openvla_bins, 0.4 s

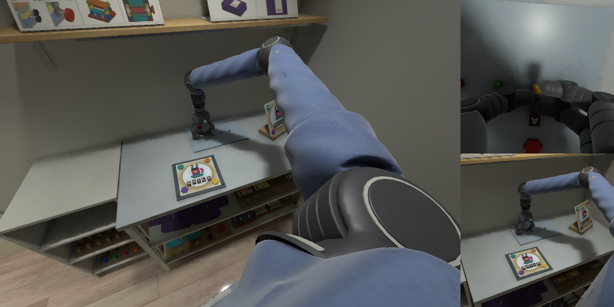R -171 -115 1100, 1 73 68, -93 26 -27, 4, tips 0 -16 159, 15 13 161, -15 9 159. Camera 1494, 0 -72 -69

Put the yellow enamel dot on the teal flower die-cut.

124 123 108 128 128 128 0 128 128 128 128 128 128 128 128 128
